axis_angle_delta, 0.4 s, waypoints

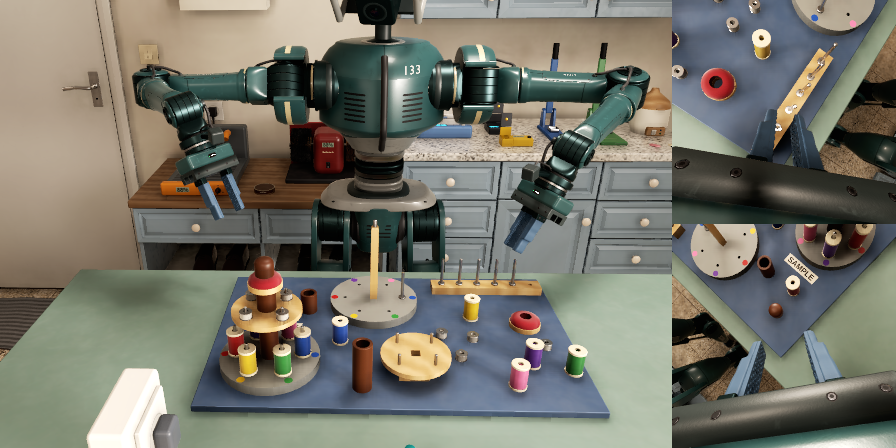R 382 -313 190, 27 39 -88, 82 -57 -1, 45. L 394 253 122, 19 -47 -86, -93 -38 0, 18. Base. Camera 1435 -66 643, -91 -3 -42, -3 100 -1

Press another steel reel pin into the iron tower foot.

right position: 0.0 0.0 0.0
left position: -1.6 2.7 -3.0; rotation: 0.03 0.01 1.00 6.8; gripper: 1.9
base: 0.0 0.0 0.0
